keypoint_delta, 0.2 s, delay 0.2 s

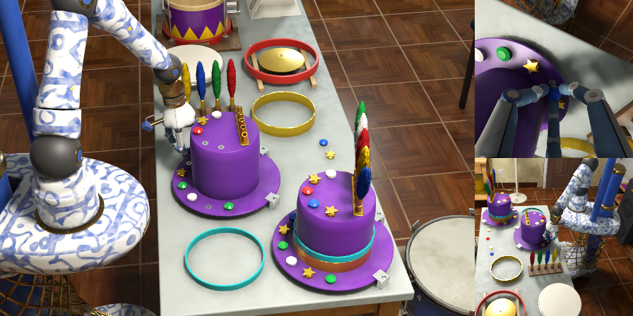R -167 1192 1483, 12 99 -7, 2 7 100, 19, tips 0 -17 146, 16 9 146, -15 9 146. Base. Camera 1260, -1 64 77, 100 2 0

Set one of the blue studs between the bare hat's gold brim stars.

R499514499509498509508497479t500508496i488494493m512493494 B500500500
